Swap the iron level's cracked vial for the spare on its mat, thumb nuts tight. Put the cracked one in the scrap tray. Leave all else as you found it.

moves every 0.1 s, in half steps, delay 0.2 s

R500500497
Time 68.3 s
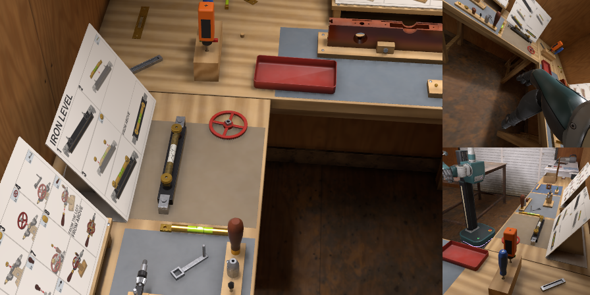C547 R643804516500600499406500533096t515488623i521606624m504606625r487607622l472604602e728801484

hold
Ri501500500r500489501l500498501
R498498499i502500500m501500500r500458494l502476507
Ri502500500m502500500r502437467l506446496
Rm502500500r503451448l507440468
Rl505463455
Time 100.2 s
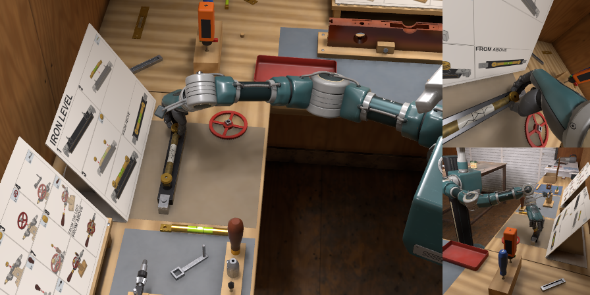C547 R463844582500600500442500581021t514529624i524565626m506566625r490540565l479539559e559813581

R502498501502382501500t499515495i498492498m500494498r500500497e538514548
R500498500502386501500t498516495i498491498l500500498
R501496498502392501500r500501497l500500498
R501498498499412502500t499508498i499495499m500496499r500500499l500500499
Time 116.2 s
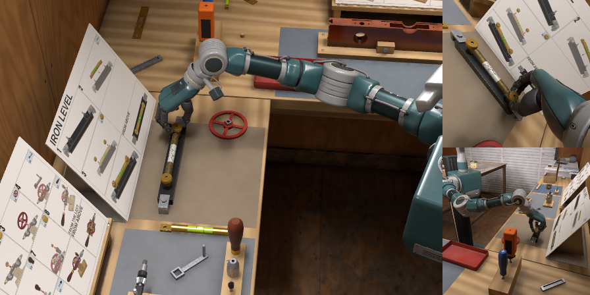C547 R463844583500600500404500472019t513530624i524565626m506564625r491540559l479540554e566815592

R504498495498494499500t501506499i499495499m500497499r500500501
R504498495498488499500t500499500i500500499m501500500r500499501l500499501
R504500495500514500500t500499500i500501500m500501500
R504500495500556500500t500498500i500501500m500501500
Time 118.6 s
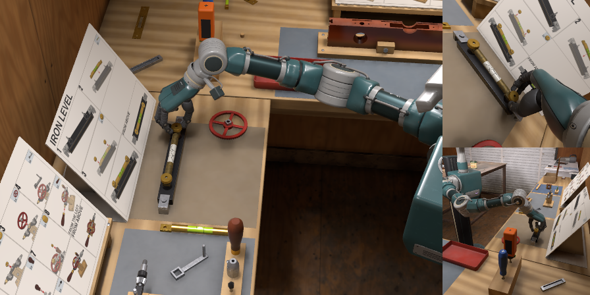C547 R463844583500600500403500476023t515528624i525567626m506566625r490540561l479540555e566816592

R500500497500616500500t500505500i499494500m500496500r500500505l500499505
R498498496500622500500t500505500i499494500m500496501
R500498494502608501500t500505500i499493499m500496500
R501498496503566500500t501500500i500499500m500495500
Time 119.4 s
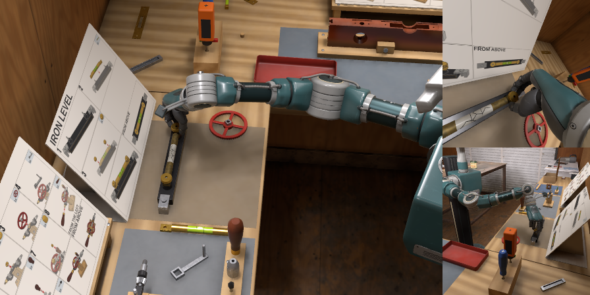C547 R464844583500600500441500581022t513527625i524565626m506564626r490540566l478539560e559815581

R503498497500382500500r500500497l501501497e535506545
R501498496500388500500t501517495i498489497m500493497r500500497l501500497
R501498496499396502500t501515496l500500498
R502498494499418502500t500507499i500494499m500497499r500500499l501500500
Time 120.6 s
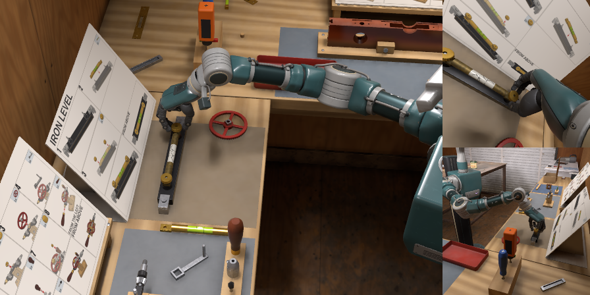C547 R464844583500600500402500519026t514527625i524569626m506567626r490540563l479539557e567818592

R501498496500584500500t502505499i499498499m500498499
Rt504512496i498496498m500496498r500501498l500500498
R503498500501472498500t504517494i498493497m500493497r500500497
R503498500501424498500t504514496i499494498m500496499r500500497l501500497
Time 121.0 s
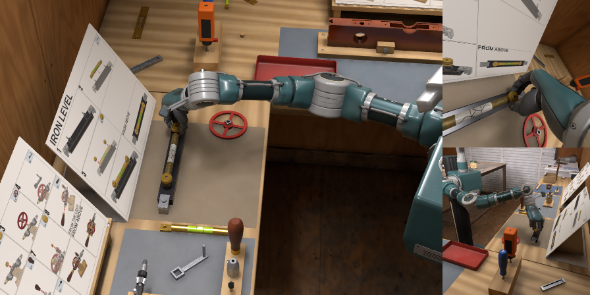C547 R463844583500600500441500580022t513528625i525565626m506566625r490540566l479539560e559815581

R503498500500392500500t503515496i499493498m500495499r500500497e547518566
R501498498500382500500i499492498r500500497l501501498
R501498498500384500500r500500497l500500498e525500532
R500498497499392502500r500500497l500500498
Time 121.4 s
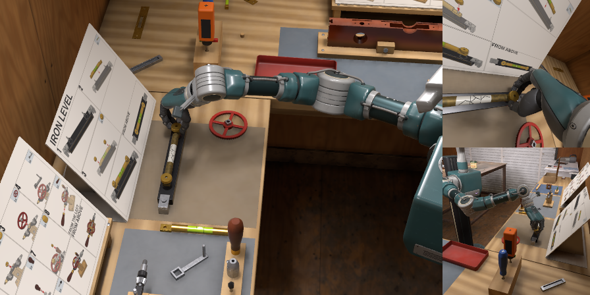C547 R464844583501600500414501551021t516529624i524565625m506564625r490540563l479539557e564817589

R501498496499408502500
R501498496499444502500t500514495i498490497r500501497l500501498
R501498496499478502500
hold
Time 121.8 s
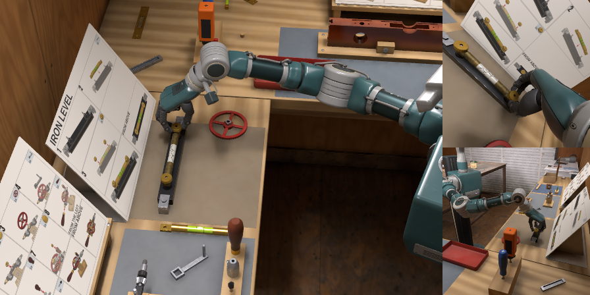C547 R464844583501600500402501481020t516530624i524566625m506564625r490540559l479540554e566817592

Ri499491498r499501499l500501498
Rt501513496i499492498m500496498
R503498497500494500500t500506498i499497499m500498499l500500499
R503498497500488500500t500499500i499500500m500501500r501499501l500499501
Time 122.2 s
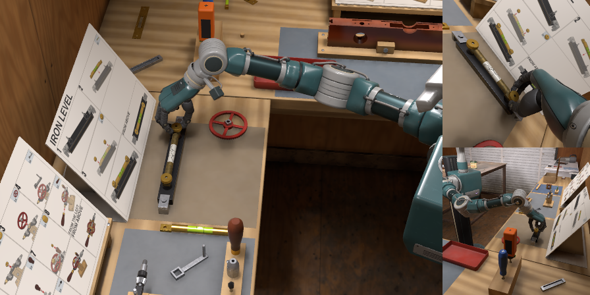C547 R463844583500600500404500472020t515530624i524565625m506564625r490541557l478541552e566816591

R503498497501516498500i500501500
R503498497501560498500t500499500i500501500m500502500
R503498497500592500500t500498500i500502500m500502500
R503498497502606501500t500497500i500503500m500503500
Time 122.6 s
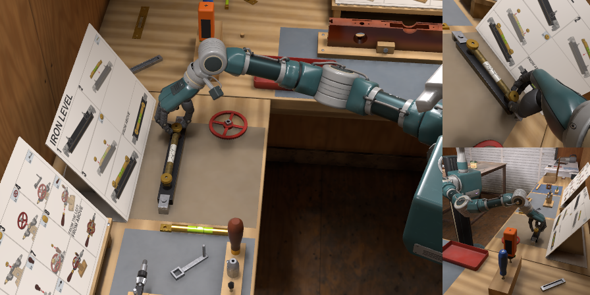C547 R463844583501600500403501477024t515528624i524567626m506566625r491540558l478541552e565816591

R500500497500614500500t500502501i500499500m500498501r499500508l501499507
R500498494500622500500t500504501i500499500m500496501
R500498494500618500500m500495500
R501498496502580501500t500501500m500494500r500500502l500500502
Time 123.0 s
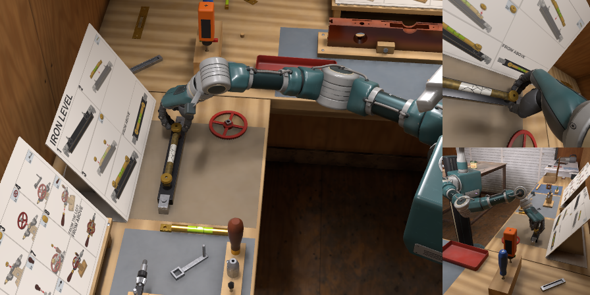C547 R464844583500600499413501549026t515527625i524568626m506567626r490540562l479539556e565817591

R501498496502528501500t501504499i500498500m500498499
R501498498501466498500t503511497i499495499m500496498r500500499l500500499
R501496498500420497500t504519495i499492498m500493497r500500497l500500497
R501494498500392500500t504522493i499492497m500490496l501500497
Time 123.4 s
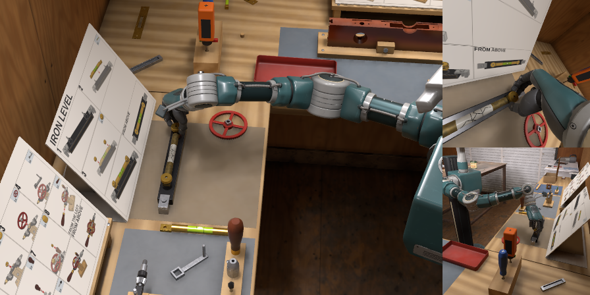C547 R463844583499600500441500581023t513528625i524567626m506564626r490540566l479539560e559814581

R500492497500382500500t501521493m500491496r500500497l501501497e538508548
R501492496500384500500i499491497r500500497e522494529
R500492494499392502500t500519494l500500498
R500492494497410503500t500511497i499494499m500494498r500500499l500500499
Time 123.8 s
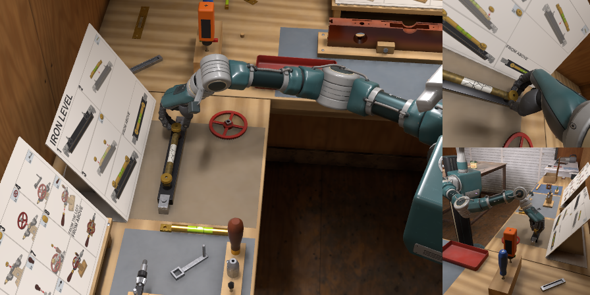C547 R464844583501600500402501521019t516531624i524566625m506563625r490540562l479540556e566817591

R501496493499440504500t501502500i500499500m500499500r500500501l500500501
R504500493500482503500t501499500i500501500m500501500
R504500495500538500500t501499500i500502500
R503500497498582499500t501499500i500502500m500501500
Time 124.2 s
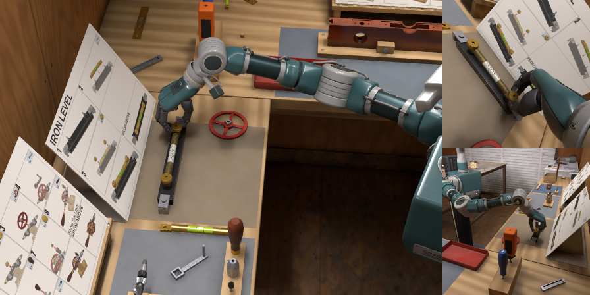C547 R463844583500600500405500468021t515529625i524567625m506564626r490540561l479540555e565816591

R503500497500604500500t501498500i500503500m500501500
R503502497500610500500t500497499i500503500m500503499
R500500497500614500500t499507499i500495500m500498499r500500504l500499504
R500500497500622500500t499506500i500495500m500499500
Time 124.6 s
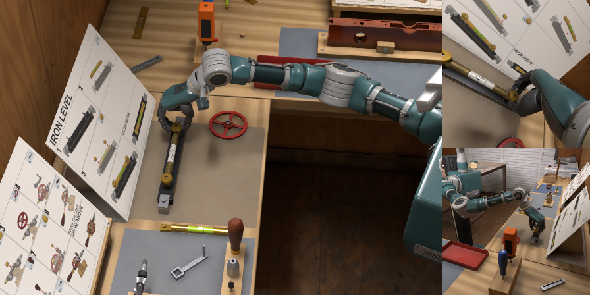C547 R464844583500600500402500522026t516527625i524570625m506566626r490540562l479540556e567817593

R500498497503602500500t499501500i500495500m501500500
R500500497503558500500t501502500i499499500m500499500
R503498500501498498500t502509497i499496499m500495498r500500499l500500499
R504498501501442498500t503517495i499494498m500492497r500500497l501500497
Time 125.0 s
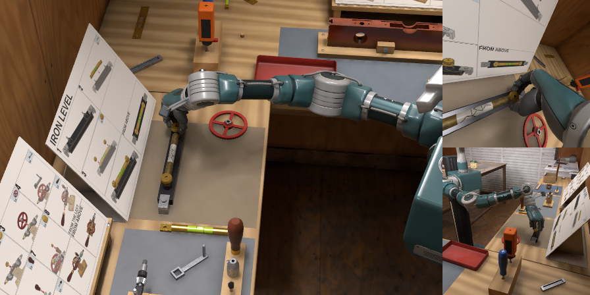C547 R463844582500600500441500581024t514528625i524566626m506566626r490540566l479539560e559814583

R504496501501404498500t503515496m500494498
R503494500500384500500t501515496i499493498m500494498r500500497l501501497e541516556
R501492498502382501500t500517494i499491497m500493497r500500497e530500542
R501492498500390503500t499518494i499490497r500500497l500500498
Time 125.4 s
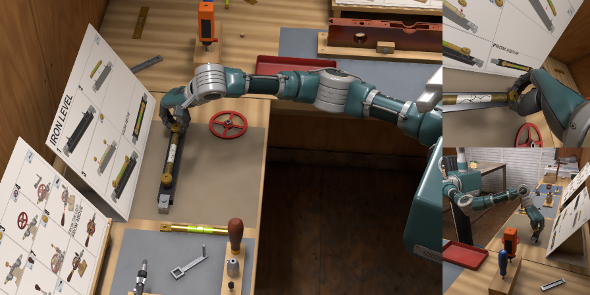C547 R464844583501600500413501549020t517530624i524566625m506564625r490540563l479539557e563816587

R501492498499400502500r500500497l500500498
R500494497497430503500m499492497l500500498
R501492496500466503500r500501497l500501498
hold
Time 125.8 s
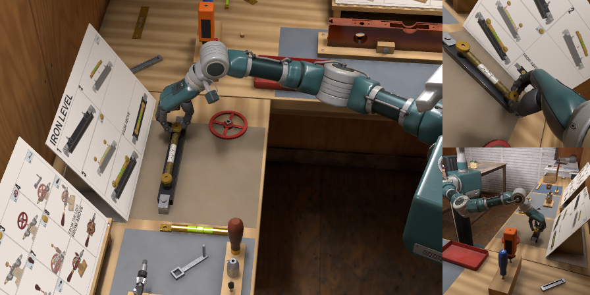C547 R464844583501600500402501479020t516531624i525566625m507565625r490540560l479540554e566816592

hold
R500498497499494502500t499514496i498492498m500493498l500500499
R501500498t499506498i499497499m500497499
R501502498500526500500t500500499i500501500m500501500l500500501
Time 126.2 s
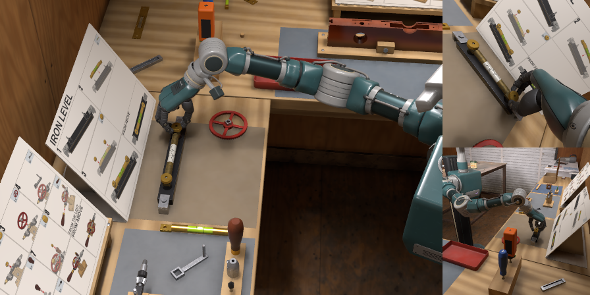C547 R464844583500600500404500471020t516531624i525566625m506564625r490541557l479541552e566816591

R501500498501566498500t500499500m500502500r500500501l500500501
R503500497501594498500t500499500i500502500m500502500
R503500497500604500500t501499500i500503500m500502500
R501500496500612500500t499500500i499500500m501496500r500500508l501498507
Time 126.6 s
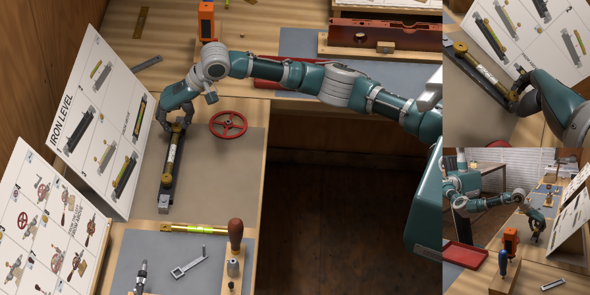C547 R464844583500600500400500497024t515528624i524567625m506566625r491541558l478541553e567817593

R500500497500618500500i499500500m501495500
R500500494500614500500t499500500m500495500
R501500496500576500500t501502500m500499500
R503500497501522498500t502510498i500496499m500497498r499500499l500501499
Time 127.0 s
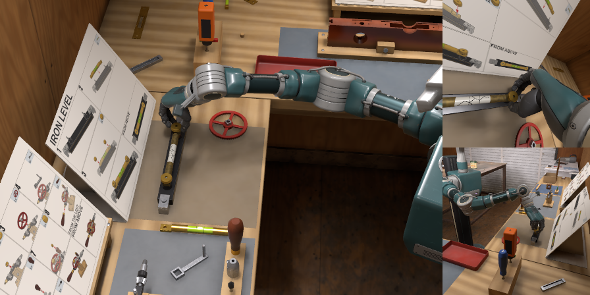C547 R464844583500600499426500568025t514526624i524568625m506563626r491540565l479539559e563815588

R504500498501460498500t502516496i499493498m500492496r499500497l500500497
R503498500501416498500t501513497i500495499m500493497l501500497
R503494500501390498500t500509498i500497500r500500497l501500497
R501494498500382500500t499512496i500496499r500500497e535502548
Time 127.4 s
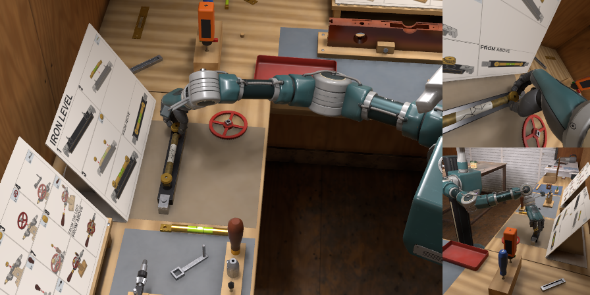C547 R463844583500600500429500570021t516529624i523566624m506563625r490541564l479539558e560814583

R501494498499386502500t498513496i499494499m499492497l500500498
R503492497500394503500t498515495i499494498m499491496r500501497l500500498
R501494496500416503500t498515495i499493498m500490496l500501498
R501498496499454502500r500501497l500501498
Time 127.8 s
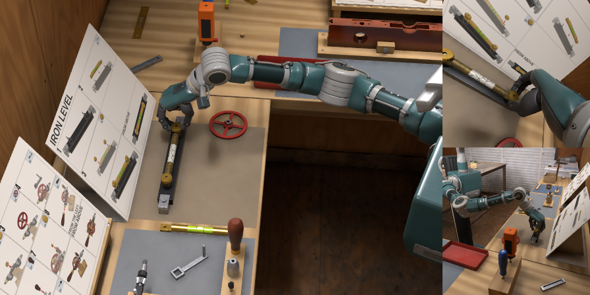C547 R464843583501600500400501500020t516530624i524566625m506564625r490540560l479539555e567816593

Rl500501498
R503498497500498500500t500513496i499495499m499492496r500501498l500501498
Rt500510497i499497499m499493497
Rr500501499l500501499
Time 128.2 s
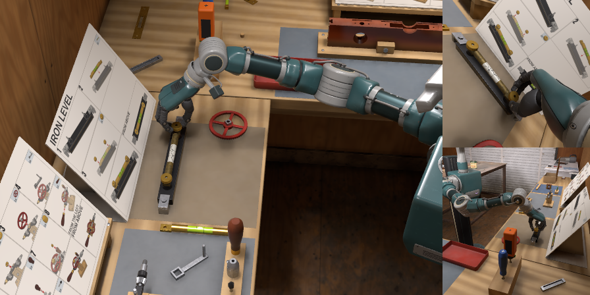C547 R463843583500600500404500472020t514530624i524565625m507563625r490541557l478540552e566815591

Rr500501499
R503492497
R503482497
R508474496500504500500
